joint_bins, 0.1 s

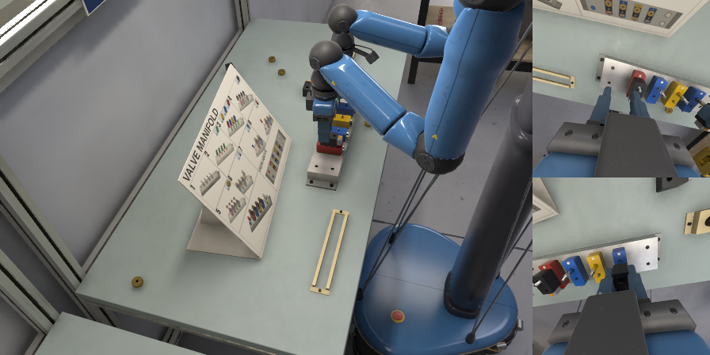R joints -15 -7 117 0 -110 14, 372 -139 118, 0 -1 -100, 2 -100 1, 26. L joints -28 -4 117 0 -113 34, 364 67 140, 0 0 -100, 12 -99 0, 36. Torso joints 831. Base. Camera 147 945 953, 28 -62 -73, -94 -33 -9

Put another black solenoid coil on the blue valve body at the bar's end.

128 128 126 128 130 128 0 128 128 128 128 128 128 97 128 128 128 128
